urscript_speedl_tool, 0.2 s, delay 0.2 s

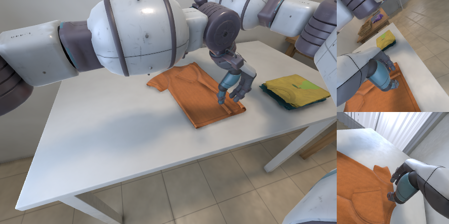R 44 318 692, -4 100 -2, -93 -4 -35, 37, tips 21 29 153, 30 86 155, 6 87 155. L 210 327 386, -4 100 -1, -93 -4 -36, 37, tips 21 -29 153, 30 -86 154, 6 -87 154. Base. Head -30 46. Camera 1222, 0 72 70, 100 0 0

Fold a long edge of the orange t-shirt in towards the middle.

speedl(in_tool([0.075, 0.183, 0.046, 0.06, 0.02, -0.02]), a=5) # right
rq_move(176) # right
set_thumb([0.000, 0.000, 0.000]) # right
set_index([0.000, 0.000, 0.000]) # right
set_middle([0.000, 0.000, 0.000]) # right
speedl(in_tool([-0.006, 0.129, 0.031, 0.05, -0.01, 0.00]), a=5) # left
rq_move(176) # left
set_thumb([0.000, 0.000, 0.000]) # left
set_index([0.000, 0.000, 0.000]) # left
set_middle([0.000, 0.000, 0.000]) # left
set_base([0.000, 0.000, 0.00])
set_head([0.00, 0.00])
